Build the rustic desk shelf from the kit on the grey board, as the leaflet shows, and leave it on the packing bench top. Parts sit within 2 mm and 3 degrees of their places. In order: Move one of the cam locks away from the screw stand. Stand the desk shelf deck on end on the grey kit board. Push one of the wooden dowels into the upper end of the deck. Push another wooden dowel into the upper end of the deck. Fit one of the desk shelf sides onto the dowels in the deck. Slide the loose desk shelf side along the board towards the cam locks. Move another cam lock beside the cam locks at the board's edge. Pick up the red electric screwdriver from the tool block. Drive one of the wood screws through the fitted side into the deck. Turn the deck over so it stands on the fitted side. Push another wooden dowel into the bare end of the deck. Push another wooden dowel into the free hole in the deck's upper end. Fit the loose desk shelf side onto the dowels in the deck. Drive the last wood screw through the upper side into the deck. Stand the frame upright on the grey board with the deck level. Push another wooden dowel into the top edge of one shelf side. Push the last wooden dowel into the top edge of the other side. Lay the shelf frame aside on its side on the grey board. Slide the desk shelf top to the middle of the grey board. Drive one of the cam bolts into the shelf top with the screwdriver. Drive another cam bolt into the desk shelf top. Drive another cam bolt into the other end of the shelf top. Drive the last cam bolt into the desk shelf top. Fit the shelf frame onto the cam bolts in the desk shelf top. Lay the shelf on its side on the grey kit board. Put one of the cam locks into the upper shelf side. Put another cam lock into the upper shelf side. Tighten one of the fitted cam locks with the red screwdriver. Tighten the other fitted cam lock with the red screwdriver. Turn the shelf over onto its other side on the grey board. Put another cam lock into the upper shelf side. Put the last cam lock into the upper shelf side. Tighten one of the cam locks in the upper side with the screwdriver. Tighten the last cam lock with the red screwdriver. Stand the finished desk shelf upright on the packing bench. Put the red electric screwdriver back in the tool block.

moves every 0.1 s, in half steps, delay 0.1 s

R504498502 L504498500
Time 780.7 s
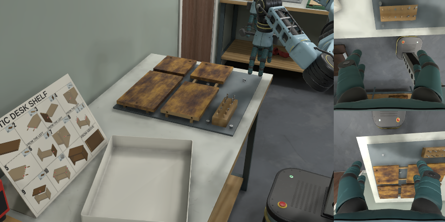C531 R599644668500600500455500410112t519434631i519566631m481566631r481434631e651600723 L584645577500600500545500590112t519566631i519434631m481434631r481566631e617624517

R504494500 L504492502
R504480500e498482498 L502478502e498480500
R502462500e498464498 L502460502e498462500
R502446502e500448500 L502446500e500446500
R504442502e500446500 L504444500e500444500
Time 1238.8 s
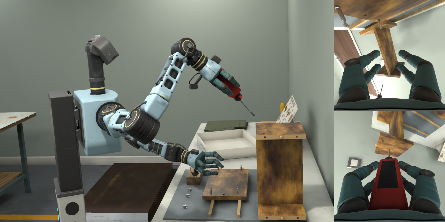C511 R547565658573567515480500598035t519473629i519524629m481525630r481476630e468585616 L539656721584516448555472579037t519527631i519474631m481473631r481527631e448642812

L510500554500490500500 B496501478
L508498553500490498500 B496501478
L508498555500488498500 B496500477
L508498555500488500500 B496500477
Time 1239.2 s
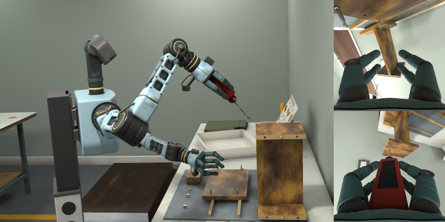C511 R540565649574567510486500599035t519473629i519524629m481525630r481476630e459585612 L539657721584516447555472579037t519527631i519474631m481473631r481527631e450642814

L508498555500488500500 B496500476
L509498558500488500500 B495500476
L511498560498488500500 B495500475
L509498559498488500500 B495500475
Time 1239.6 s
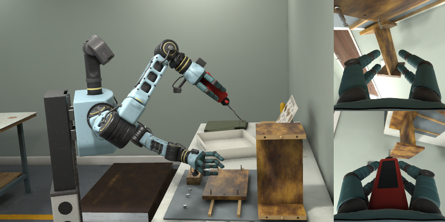C511 R533565639574567505493500600035t519473629i519524629m481525630r481476630e448585609 L539657721584516448555472579037t519527631i519474631m481473631r481527631e452642815

L509498559500488500500 B496500474
L511498562500486498500 B496500474
L511498562500486498500 B496500474
L512500564500486500500 B495500474
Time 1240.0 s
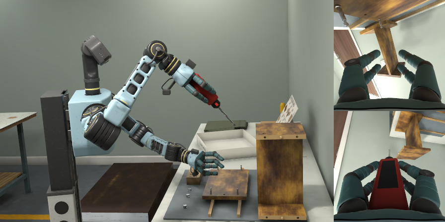C511 R524565630574567500500500600035t519473629i519524629m481525630r481476630e438585605 L539656721584516448555472579037t519527631i519474631m481473631r481527631e453642815

L510500564500488500500 B495500474
L510498564500488500500 B495500474
L510498564500486500500 B495500473
L512498564500486500500 B495500473
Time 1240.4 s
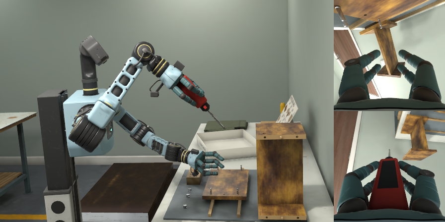C511 R514565621574567494508500600035t519473629i519524629m481525630r481476630e426585603 L539656721584516447555472579037t519527631i519474631m481473631r481527631e455641816

L512498564498486500500 B495501473
L512498566498486498500e487492530 B495501473
L510498566498486498500e487490530 B495500473
L512498566500486500500e487490530 B495500473
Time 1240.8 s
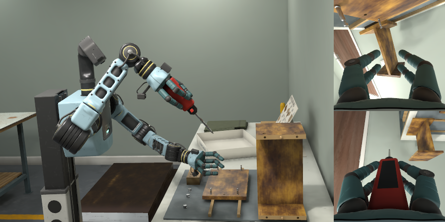C511 R503565612573567488516500599035t519473629i519524629m481525630r481476630e414585601 L539656721584516448555472579037t519527631i519474631m481473631r481527631e457640817

L512498564500488500500e485492529 B495500473
L512500564500488500500 B495500473
L512500564500488500500 B495500473
L512498564500486500500 B495500473
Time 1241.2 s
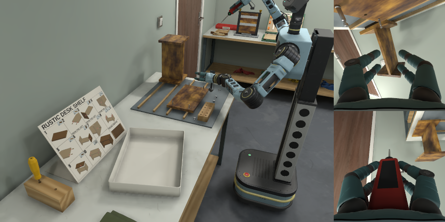C531 R628587771434567533455500411035t519473629i519524629m481525630r481476630e715607754 L555679668431516571428472436037t519527631i519474631m481473631r481527631e610661555

L476498440500486500500 B495500473
L476498440500486502500 B496500474
L476498440500486502500 B496500474
L474500440500486500500 B495500474
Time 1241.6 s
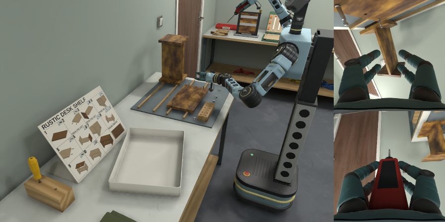C531 R640587774436567538449500414035t519473629i519524629m481525630r481476630e727607751 L555679668431516570429472436037t519527631i519474631m481473631r481527631e608659555

L474500442502488500500 B495500474
L476498444502488500500 B495500475
L476498444500488500500 B496500475
L476500444500488500500 B496500476
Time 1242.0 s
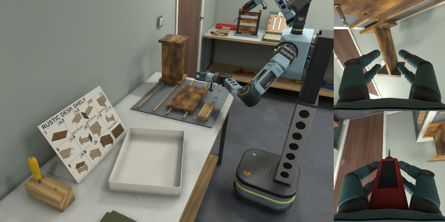C531 R653587777439567543442500418035t519473629i519524629m481525630r481476630e738607748 L555678668431516570428472436037t519527631i519474631m481473631r481527631e606657555

L476500444500488500500 B496501476
L476500446500488500500 B495501477
L478498446500488500500 B495500477
L478498448500488502500 B496500477
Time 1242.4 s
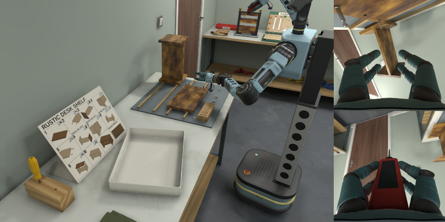C531 R665587778442567547437500422035t519473629i519524629m481525630r481476630e747607743 L554679668431516570429472436037t519527631i519474631m481473631r481527631e603655555

L480498450500488502500 B496500477
L478500452500490500500 B496500478
L478500452500490500500e500478476 B496500479
L480498452502490500500 B497500480
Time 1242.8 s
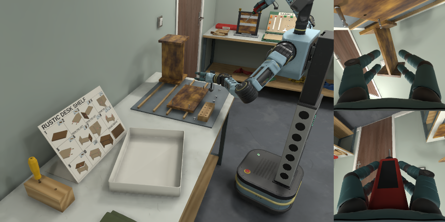C531 R676587779445567550432500426035t519473629i519524629m481525630r481476630e756607739 L554679668431516570429472436037t519527631i519474631m481473631r481527631e601652555

L482498454502490500500 B497500480
L482498456500490500500 B496500481
L482500458500490500500 B496500482
L482498458500490500500 B497500482
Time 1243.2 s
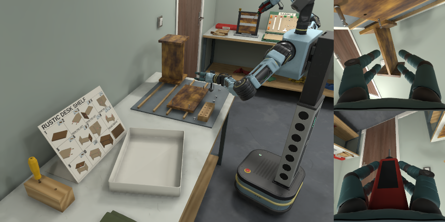C531 R686587779448567553428500430035t519473629i519524629m481525630r481476630e763607735 L555679668431516570429472436037t519527631i519474631m481473631r481527631e599648556

L482500460500490500500 B497500483
L482500462500492500500 B497500483
L484500464500492500500 B497500485
L486498464500494500500 B498500485
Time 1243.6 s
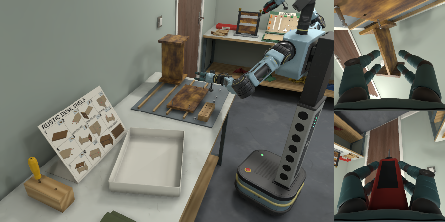C531 R694587779451567556425500434035t519473629i519524629m481525630r481476630e770607731 L554679668430516570429472436037t519527631i519474631m481473631r481527631e597645557

L488498468500494500500 B497500486
L486498470500494500500 B497500486
L488500470502492500500 B498500488
L488500472 B498500489
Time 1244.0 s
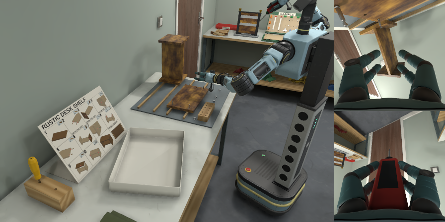C531 R701587778453567558423500437035t519473629i519524629m481525630r481476630e775607728 L554678668431516570429472436037t519527631i519474631m481473631r481527631e595643558

L490500474500494500500 B498500489
L490498476500494500500 B498500490
L492498478 B499500491
L492500480500496500500 B499500492
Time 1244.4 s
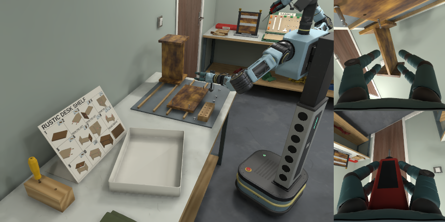C531 R706587778455567559421500439035t519473629i519524629m481525630r481476630e778607725 L554678668430516570429472435037t519527631i519474631m481473631r481527631e594640558

L492500482500496500500 B499500492
L494498484 B499500494
L494498486 B499500495
L496498488500498500500 B499500496
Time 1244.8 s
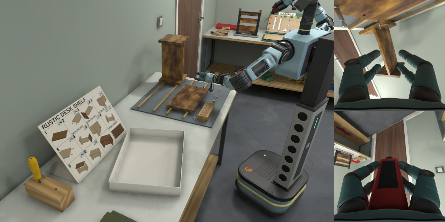C531 R709587778456567560420500440035t519473629i519524629m481525630r481476630e780607723 L554678668430516570429472435037t519527631i519474631m481473631r481527631e593639559

L496500490 B499500496
L498500492 B499500497
L498500492
hold
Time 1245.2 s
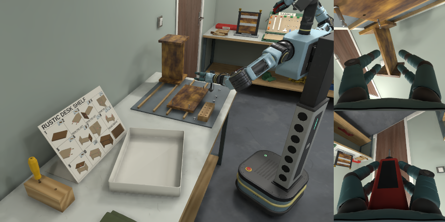C531 R711587777456567560419500441035t519473629i519524629m481525630r481476630e781607722 L554679668430516570429472436037t519527631i519474631m481473631r481527631e593638559

hold
hold
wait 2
L494494522506492500500
L486488552512484500500
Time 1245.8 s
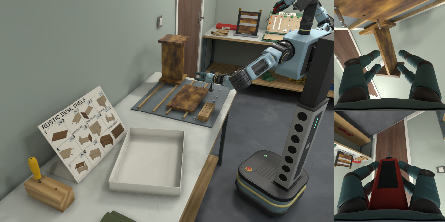C531 R711587777456567560419500441035t519473629i519524629m481525630r481476630e781607722 L554679667430516570429472435037t519527631i519474631m481473631r481527631e593639559

L477482588522474498500
L471478610526468498500
L469474622530464498500
L469472626530462498500
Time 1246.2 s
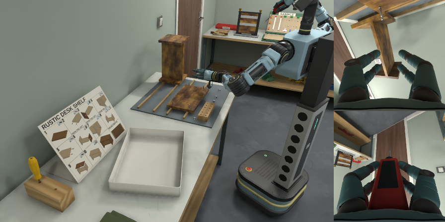C531 R711587777456567560419500441035t519473629i519524629m481525630r481476630e781607722 L549676682421509560439481423037t519527631i519474631m481473631r481527631e596657577

L469472628530462498500
L467474624528464498500e536528684
L463480598520474498500
L461486564512486498500
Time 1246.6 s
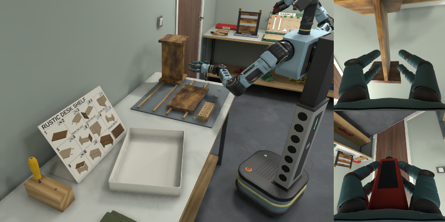C531 R711587777456567560419500441035t519473629i519524629m481525630r481476630e781607722 L543671703409501542458496409037t519527631i519474631m481473631r481527631e602664607

L468492530
hold
L494498498502500500500
hold
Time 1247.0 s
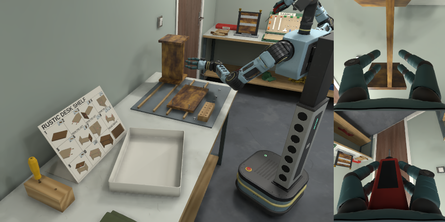C531 R711587777456567560419500441035t519473629i519524629m481525630r481476630e781607722 L538670709408500539461499408037t519527631i519474631m481473631r481527631e602663612

hold
hold
L482498504
L462496510
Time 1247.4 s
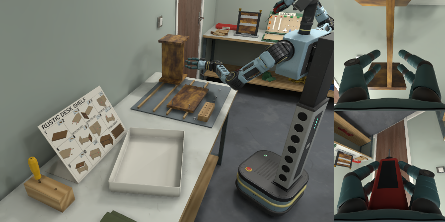C531 R711587777456567560419500441035t519473629i519524629m481525630r481476630e781607722 L538670709408500539461500408037t519527631i519474631m481473631r481527631e602663613

L440496520
L426498527
L418500531
L416500531
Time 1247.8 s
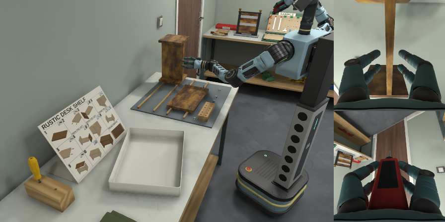C531 R711587777456567560419500441035t519473629i519524629m481525630r481476630e781607722 L528670713408499538462500408037t519527631i519474631m481473631r481527631e601658621

L430498525
L448498518
L470498508
hold
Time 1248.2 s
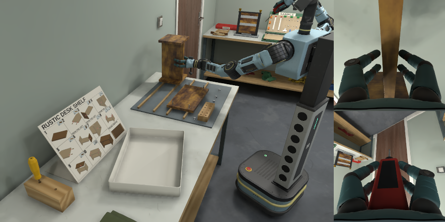C531 R711587777456567560419500441035t519473629i519524629m481525630r481476630e781607722 L517670718408499539461500408037t519527631i519474631m481473631r481527631e602650632

hold
hold
hold
Lt500495500i500504500m500505500r500495500
hold
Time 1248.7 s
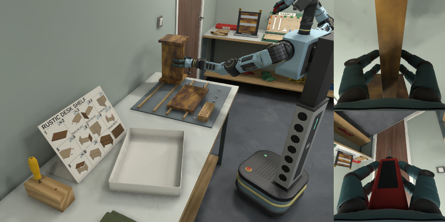C531 R711587777456567560419500441035t519473629i519524629m481525630r481476630e781607722 L516670719408500539461500408037t519526631i519474631m481473631r481527631e602649633

Lt500495500i500504500m500505500
Lt500495500i500504500m500505500r500495500
Lt500495500i500504500m500505500
Lt500495500i500504500m500505500r500495500
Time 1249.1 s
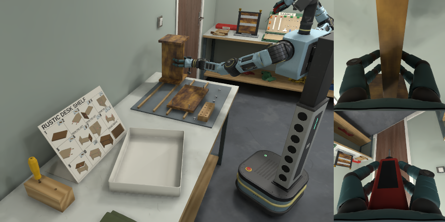C531 R711587777456567560419500441035t519473629i519524629m481525630r481476630e781607722 L516670719408500539461500408025t519520631i519479631m481479631r481521631e602649633

Lt500495500i500504500m500505500r500496500
Lt500495500i500504500m500505500r500496500
Lt499500500i500504500m500505500r500496500
Li500504500m500505500r500496500
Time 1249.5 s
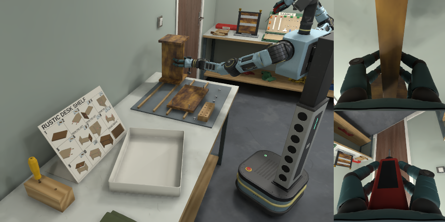C531 R711587777456567560419500441035t519473629i519524629m481525630r481476630e781607722 L516670719408500539461500408015t519515631i519483631m481485631r481517631e602649633

Lt500501500i500504501m500499500r500496500
Li500504501m500499500r500501500
Lt500493498i500508497m500511496r500490496
Lt500479490i500528483m500532483r500469483
Lt500469480i500542465m500544465r500455465
